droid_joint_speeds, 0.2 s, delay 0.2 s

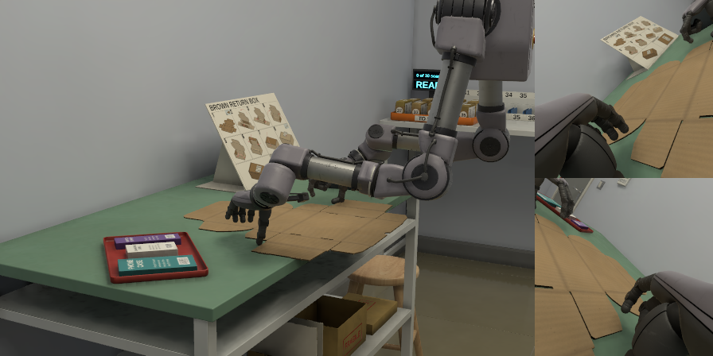R joints -11 8 106 45 -46 -44, 457 -208 868, 31 21 -93, 78 50 38, 36, tips 15 11 115, 24 82 116, 5 43 74, -11 40 66, -27 38 60. L joints 3 12 95 59 -59 -57, 509 204 881, 25 -28 -93, -62 69 -37, 73, tips 15 -3 124, 24 -91 126, 5 -91 125, -15 -91 122, -37 -89 109. Torso joints 568. Base. Camera -136 1867 1379, 34 -92 -21, -94 -34 0

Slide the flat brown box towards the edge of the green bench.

[-0.01, 0.00, 0.03, -0.01, -0.01, 0.02, 0.58, 0.000, 0.000, 0.000, 0.000, 0.000, 0.000, 0.000, 0.000, 0.000, 0.000, 0.000, 0.000, 0.000, 0.000, 0.000, 0.00, 0.00, 0.02, -0.01, -0.01, 0.02, 0.20, 0.000, 0.000, 0.000, 0.000, 0.000, 0.000, 0.000, 0.000, 0.000, 0.000, 0.000, 0.000, 0.000, 0.000, 0.000, 0.000, 0.000, 0.000, 0.00]
